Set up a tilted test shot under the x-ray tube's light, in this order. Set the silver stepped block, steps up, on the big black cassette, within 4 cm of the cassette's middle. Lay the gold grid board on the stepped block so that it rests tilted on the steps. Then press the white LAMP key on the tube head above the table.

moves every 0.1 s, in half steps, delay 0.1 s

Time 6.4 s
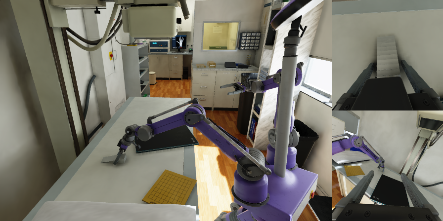C523 R602596567406507468467475591080e658556491 L418692502450587502503500600080e534595461

L500500500500500500460
L500500500500500500460
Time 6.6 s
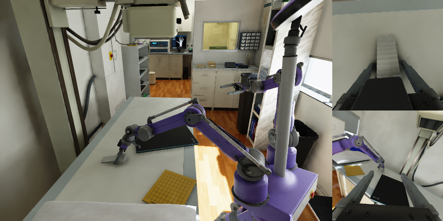C523 R602596567406507468467475591080e658556491 L418692502450587502503500600072e534595461

L500500500500500500460
L500500500500500500460
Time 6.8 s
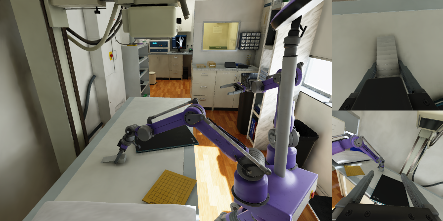C523 R602596567406507468467475591080e658556491 L418692502450587502503500600060e534595461

L500500500500500500490
L500500500500500500490
L500494500500500500490
L500484500
